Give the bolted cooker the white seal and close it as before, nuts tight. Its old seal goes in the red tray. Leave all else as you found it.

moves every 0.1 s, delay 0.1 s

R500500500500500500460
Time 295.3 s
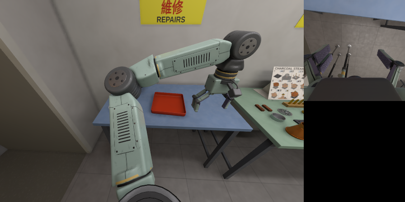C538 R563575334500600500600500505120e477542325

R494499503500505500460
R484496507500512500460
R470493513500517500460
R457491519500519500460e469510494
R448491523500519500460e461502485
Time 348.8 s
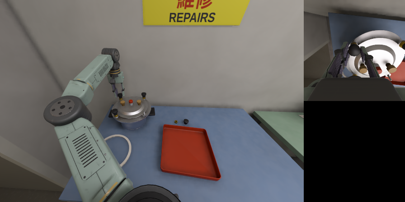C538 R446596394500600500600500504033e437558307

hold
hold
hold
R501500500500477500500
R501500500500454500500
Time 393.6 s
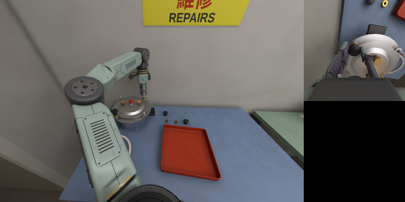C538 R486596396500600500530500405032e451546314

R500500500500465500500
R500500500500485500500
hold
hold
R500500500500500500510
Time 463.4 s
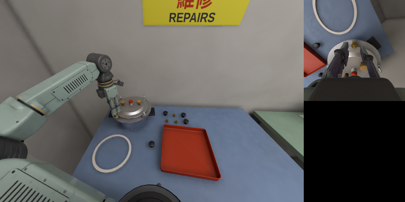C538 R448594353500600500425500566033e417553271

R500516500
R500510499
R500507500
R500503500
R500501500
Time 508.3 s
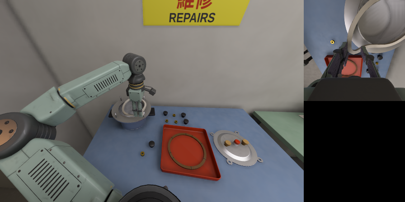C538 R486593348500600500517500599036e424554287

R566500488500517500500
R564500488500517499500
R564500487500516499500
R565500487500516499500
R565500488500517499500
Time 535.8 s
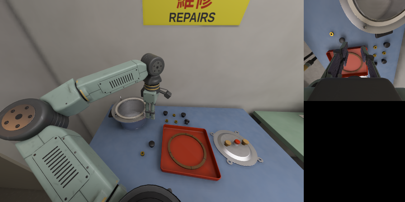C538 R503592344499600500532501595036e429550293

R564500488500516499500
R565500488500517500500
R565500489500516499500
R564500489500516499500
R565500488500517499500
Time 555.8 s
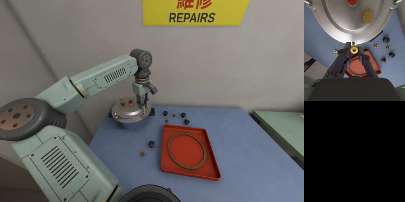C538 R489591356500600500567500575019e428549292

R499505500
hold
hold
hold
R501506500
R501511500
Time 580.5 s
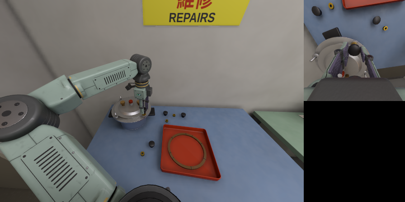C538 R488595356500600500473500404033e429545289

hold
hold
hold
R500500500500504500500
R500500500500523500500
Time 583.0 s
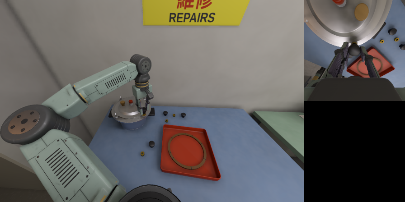C538 R488595356500600500589500545032e427555293

R500500501501558500500e500501500
R500500501500558500500
R500500501500554500500
R500500501501534500500
R500500501501514500500
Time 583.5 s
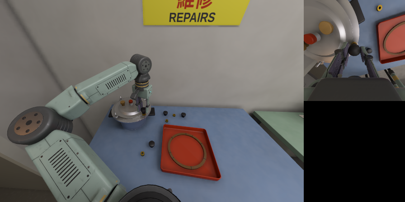C538 R488595356500600500587500450032e427558295

hold
hold
R500500501500500500510
R500500501500500500509
hold
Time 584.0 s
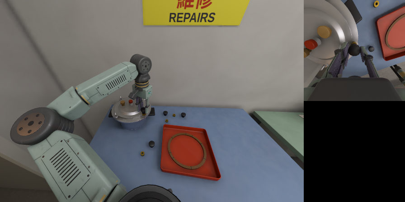C538 R488595356500600500584500445032e427559295

hold
R500500500501496500500
R500500500500476500500
R500500500500455500500e500484492
R500500500500444500500
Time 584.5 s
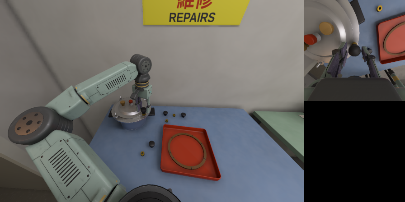C538 R488595356500600500590500457041e427558295

R500500500500443500500
R500500500500442500500
R500500500501441500500e503477489
R500500499501440500500e502485492
R500499499500442499500e501493496
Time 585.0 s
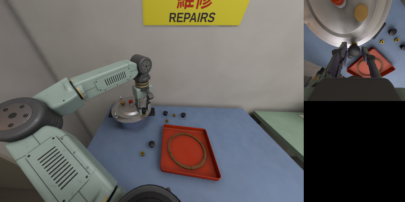C538 R488596356499600500578500562041e428548290

R500500500500441499500e500501500
R499500501500441500500e500500500
R500500500500441500500e499505502
R500500500500441500500e500499500
R500500500500441500500e499502501
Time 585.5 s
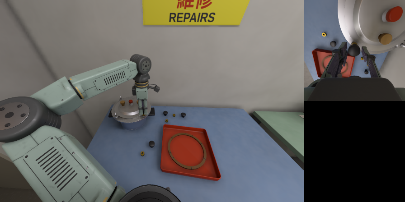C538 R488595356500600500485500599041e428546290

R500500500500442500500e501497499
R500500500500441500500e500502501
R500500500500441500500e501497499
R500500500500442500500e499502501
R500500500500441500500e501497499
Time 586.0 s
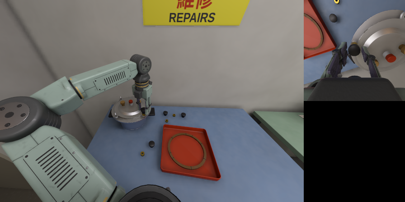C538 R488596356500600500407500537041e428546289

R500500500500441500500e500502501
R500500500500442500500e501497499
R500500500500443500500e500500500
R500500500500442500500e500501500
R500500500500441500500e499505502
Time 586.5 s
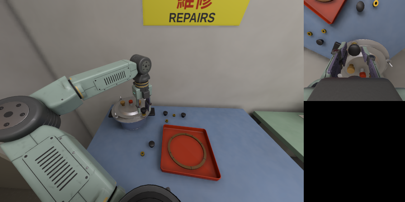C538 R488595356500600500422500438041e428546289

R500499500500446500500
R500500500500464500500
R500500499500485500500
hold
R500500500500500500482
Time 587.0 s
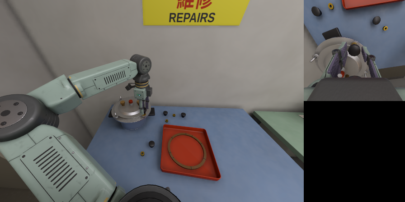C538 R488595356500600500473500404041e429544289

hold
hold
hold
hold
hold
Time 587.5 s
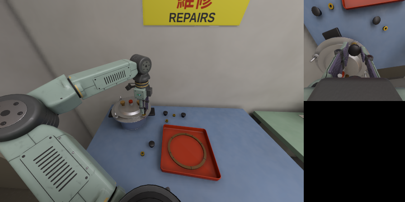C538 R488595356500600500473500404033e429544289

hold
hold
R500500500500504500500
R500500500500523500500e497512505
R500500500500544500500
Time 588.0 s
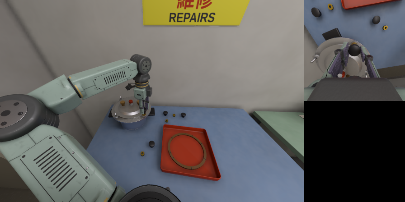C538 R488595356500600500468500405032e429544289

R500500500500556500500
R500500500500558500500
R500500500500558500500
R500500500500557500500e499507503
R500500500500558500500
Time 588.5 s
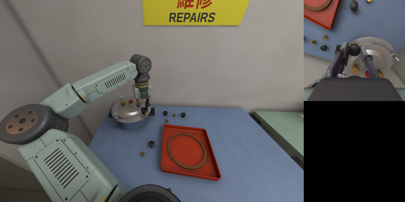C538 R488595356500600500403500475032e427554293

R500500500500559500500e500498499
R500500500500559500500e500500500
R500500500500558500500e500498499
R500500500500559500500e500500500
R500500500500558500500e501496499
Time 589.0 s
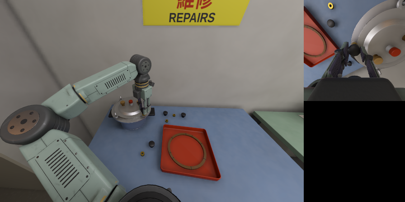C538 R488596356500600500430500571032e427555293

R500500500500558500500e501498500
R500500500500560500500e500502501
R500500500500559500500e500500500
R500500500500558500500
R500500500500558500500e500499500
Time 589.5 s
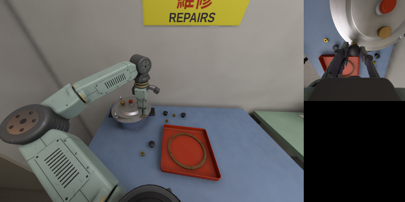C538 R488596356500600500526500597032e427555293

R500500500500558500500e500500500
R500500500500559500500e501494498
R500500500500559500500e500501500
R500500500500559500500e500499499
R500500500500560500500e500500500
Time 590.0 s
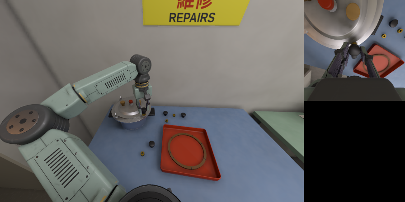C538 R488596356500600500597500526032e427555293

R500500500500558500500
R500500500500555500500
R500500500500535500500
R500500500500515500500
hold
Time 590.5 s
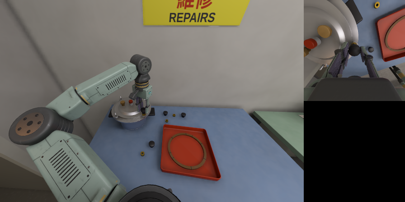C538 R488596356500600500584500446032e427559295

hold
R500500500500499500510
R500500500500499500509
hold
hold
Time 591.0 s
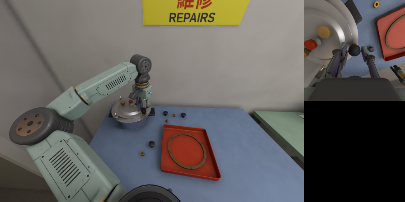C538 R488596356500600500584500446041e426559295

R500500500500497500500
R500500500500479500500
R500500500500458500500
R500500500500447500500
R500500500500446500500e502479491
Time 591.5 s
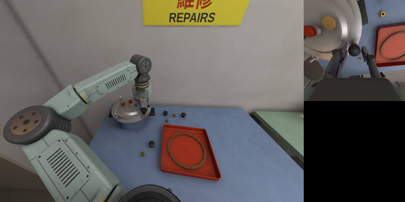C538 R488596356500600500598500482041e427556294

R500500500500445500500
R500500500500444500500
R500500500500444500500
R500500500500445500500e501494496
R500499500501445500500e500499499
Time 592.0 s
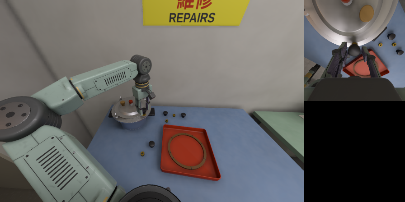C538 R488596356500600500570500572041e428546290

R500500500501445500500e498504500
R499500500500446500500e500500500
R500501500500446500500e499503501
R500500500500445500500e500500500
R500500500500445500500e499503501
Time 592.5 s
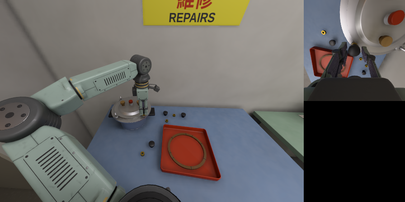C538 R488596356500600500480500598041e428547290

R500500500500444500500
R500500500500445500500e500500500
R500499500500444500500e500498499
R500500500500444500500e499504501
R500500500500445500500e500498499
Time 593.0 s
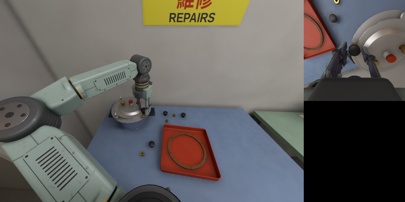C538 R488596356500600500407500537041e428546289

R500500500500445500500e499503501
R500499500500445500500e500498499
R500500500500446500500e499504501
R500500500500446500500e500499499
R500500500500444500500e499503501
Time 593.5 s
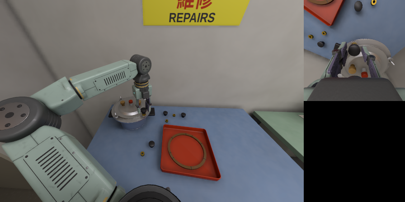C538 R488596356500600500417500444041e428546290

R500500500500445500500e501497499
R500500500500448500500e501498499
R500500500500467500500
R500500500500487500500
hold
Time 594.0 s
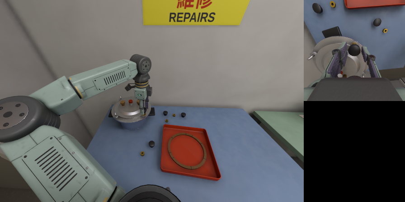C538 R488595356500600500481500402041e428546289

R500500500500500500482
hold
hold
hold
hold
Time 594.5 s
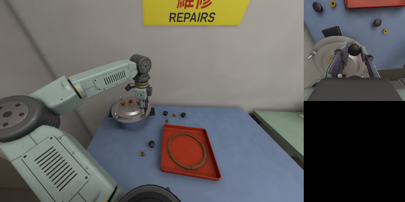C538 R488595356500600500481500402033e428545289

hold
hold
hold
R500500500500504500500
R500500500500523500500
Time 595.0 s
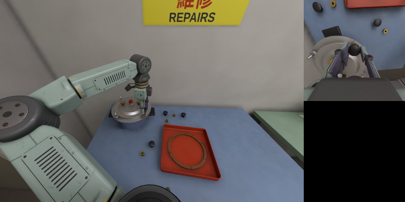C538 R488595356500600500481500402032e428545289

R500500500500544500500e496519509
R500500500500556500500
R500500500500558500500
R500500500500557500500e499511505
R500500500500559500500e500504502
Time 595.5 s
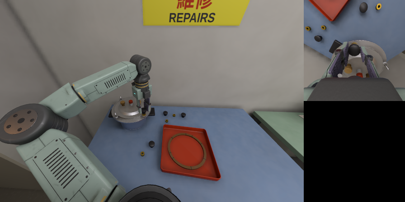C538 R488596356500600500416500446032e427554292

R500500500500559500500e500504502
R500500500500559500500e501498500
R500500500500558500500
R500500500500558500500e500498499
R500500500500559500500e500501501
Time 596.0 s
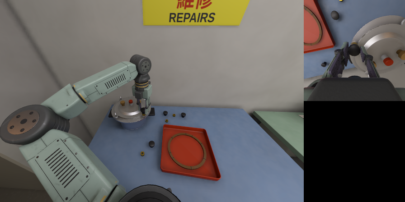C538 R488596356500600500411500546032e427555293

R500500500500557500500e501494498
R500500500500558500500
R500500500500558500500e499501499
R500500500500559500500e500500500
R500500500500559500500e500500500
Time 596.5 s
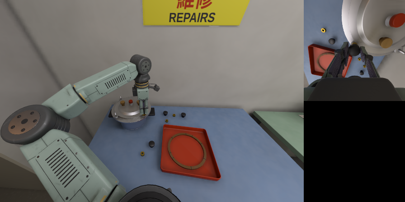C538 R488596356500600500483500599032e427555293

R500500500500558500500e500499499
R500501500500559500500e500500500
R500501500500558500500e500496498
R500501500500558500500
R500501500500558500500e500499499
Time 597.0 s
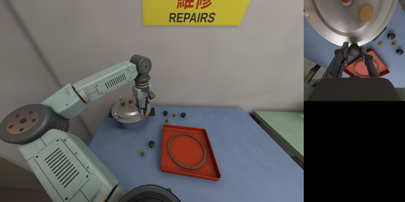C538 R488596356500600500583500556032e427554293

R500501500500556500500e500501500
R500501500500543500500
R500500500500529500500
R500500500500515500500
hold
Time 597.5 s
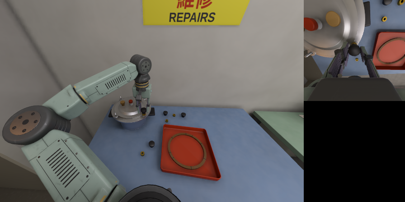C538 R488596356500600500599500485032e427556294

hold
hold
R500500501500502500512
hold
hold
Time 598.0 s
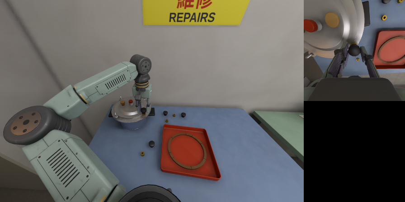C538 R488596356500600500599500483033e427557294

hold
hold
hold
R500495500
R500485500
R505478501500498500488
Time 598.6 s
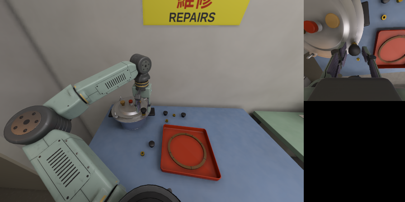C538 R488594356500600500598500482044e427556294

R512477504500495500500
R525481510500492500500
R539487517500489500500
R550494521500488500500
R554498523500488500500
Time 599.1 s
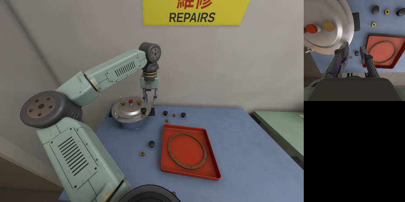C538 R498585360500600500600500492032e435549301

R550506521500488500500
R542516517501488500500e530497523
R534532514501487500500e520505518
R525548511501487499500e511515515
R516560507501488499500
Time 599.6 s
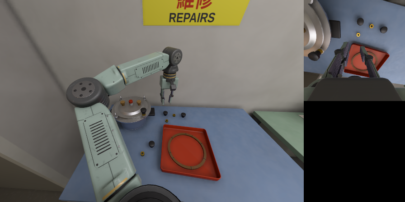C538 R523593370499600500599501517032e452547315

R509567504501488499500
R504561502500488500500
R501554500500487500500
R500541500501489500500
R500527500501491499500
